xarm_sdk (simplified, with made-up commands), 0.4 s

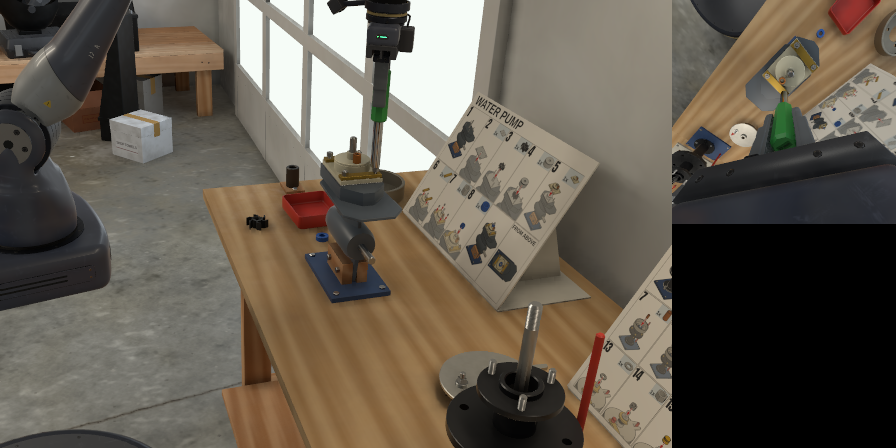R 584 -216 352, -1 0 -100, 63 78 -1, 25. Base. Camera -101 -1210 700, 47 77 -43, 86 -51 4
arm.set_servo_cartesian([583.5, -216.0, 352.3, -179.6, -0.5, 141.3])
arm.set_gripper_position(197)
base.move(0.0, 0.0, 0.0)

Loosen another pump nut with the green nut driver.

arm.set_servo_cartesian([585.2, -215.7, 353.9, -179.1, -0.2, 90.6])
arm.set_gripper_position(0)
base.move(0.1, -0.2, 0.0)
